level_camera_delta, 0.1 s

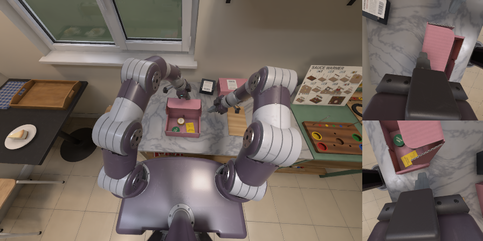R 181 667 461, -49 85 17, 18 -9 98, 0. L 41 618 523, 35 93 13, -6 16 -98, 0. Base. Camera 865, 0 86 50, 100 0 0

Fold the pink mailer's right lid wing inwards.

R503499502500494498500 L500504496499500500500 B500500500
